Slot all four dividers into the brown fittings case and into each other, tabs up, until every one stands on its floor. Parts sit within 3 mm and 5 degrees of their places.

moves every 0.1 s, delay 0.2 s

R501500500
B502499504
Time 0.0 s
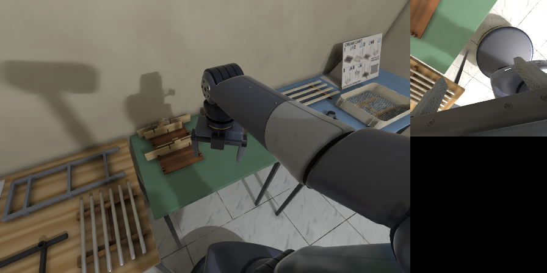C548 R508607326500600501599500484110e542527251

B506496513
B512491526
B519487539
B525483551
B529481559
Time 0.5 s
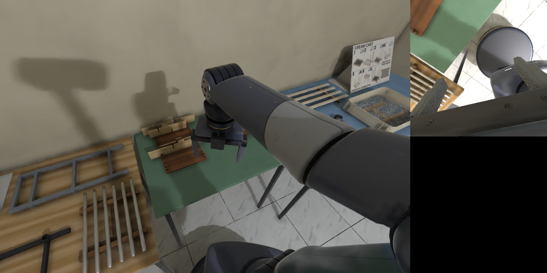C548 R508607327500600501599500484110e542527250

B532480566
B534478571
B536477575
B537477575
B535478570
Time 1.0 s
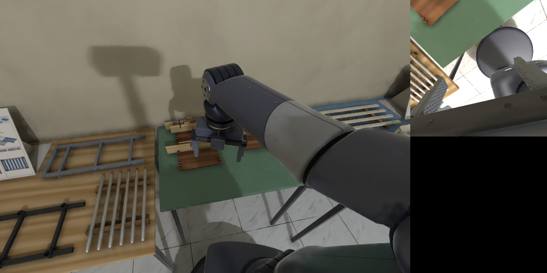C548 R508607327500600501599500484110e541527249

B532479565
B527482558
B523485549
B518488539
B512491525
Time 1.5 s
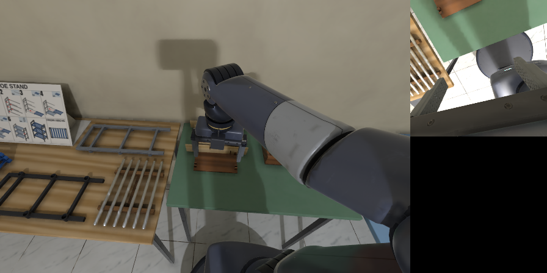C548 R508607327500600501599500484110e541527250

B506495513
R500499499
hold
hold
hold
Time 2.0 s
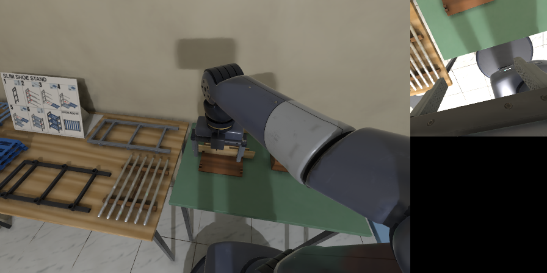C548 R508607327500600501599500484110e542527251

R505500508502500500460
R509500518503500500460
R510501532504500499460
R508503542504500499460
R506506550504500499460
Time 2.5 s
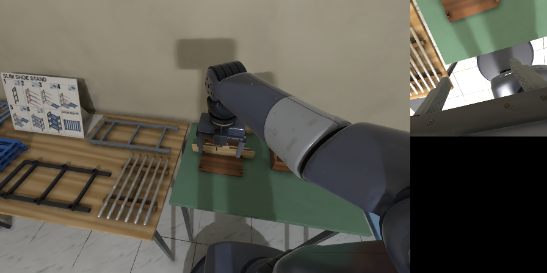C548 R511607332500600504599500484093e542527253

R506509554505500500468
R506512555504500500500
R506515553504500499500
R506518552504500499500
R506521552504500500500
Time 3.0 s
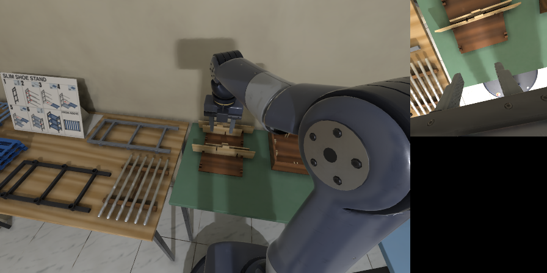C548 R514612360502599510599500484048e536530273

R507523549503500500500
R507526548503500500500
R507528548503500500500
R508530546503500499500
R509532544503500499500
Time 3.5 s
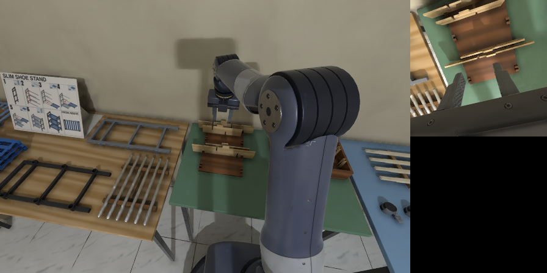C548 R518625388502599515599500484048e532539297

R508533542503500500500
R508532538
R508531536502500500500
R506527530502500500500
R505522523502500500500
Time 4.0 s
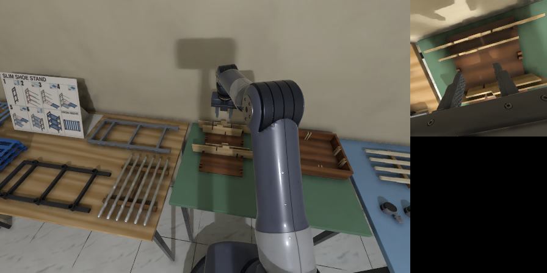C548 R523643411503598518599500484048e532557318

R504516516502500500500
R503511511
R502505505
R501501501
hold
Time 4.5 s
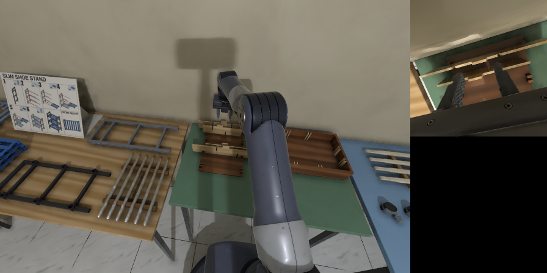C548 R525653421503598520599500484048e532570328

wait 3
R500498498
hold
hold
R501499499
hold
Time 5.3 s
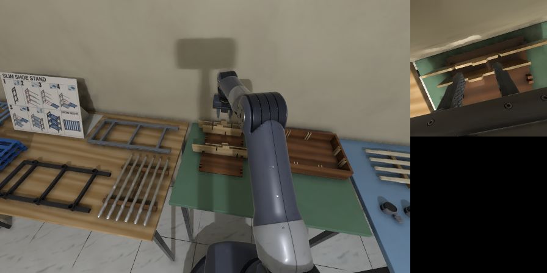C548 R525653421503598521599500484048e532570329

hold
R502507502501500500500
R503515505
R503521505
R502523502
R501519499
R500513499
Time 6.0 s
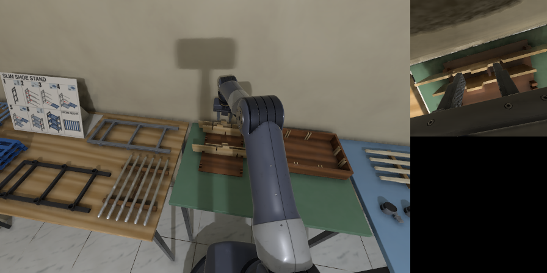C548 R526661423503598521599500484048e532574331

hold
R501501499
R501499499501500500494
hold
R500499499500500500494
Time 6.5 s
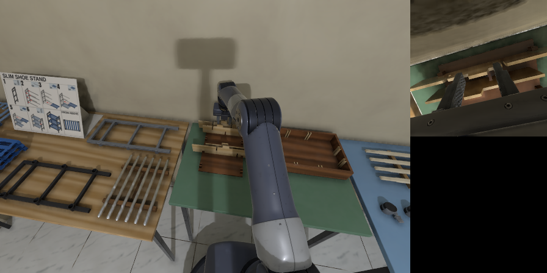C548 R526666423504598521599500484047e532577332

hold
R501499499500500500494
R501499499
R501499499500501500494
hold
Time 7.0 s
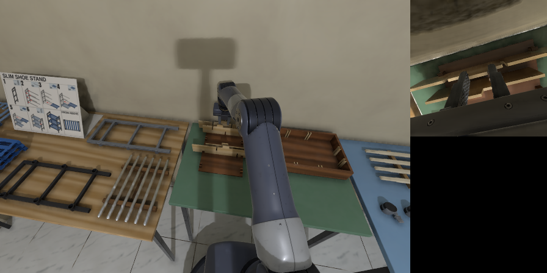C548 R526666423504598522599500484032e532577332

R501500499500500500494
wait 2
R500496498
R500492498
R500494499500500500504
R501497499500500501504
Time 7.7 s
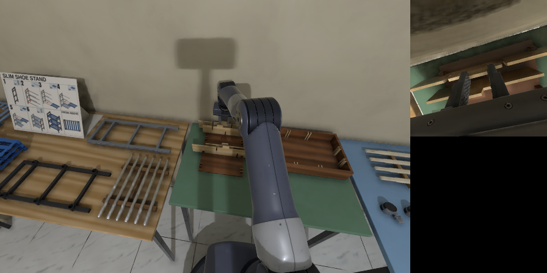C548 R526665423504598522599500483030e532576332

R501499499500500501504
hold
R501501499500500500510
R500501499500500500508
hold
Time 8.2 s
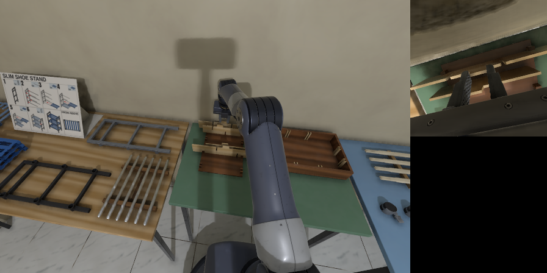C548 R526663423503598522599501483027e532575332

hold
R501497498
R501489497
R501482496
R501484494500504501500
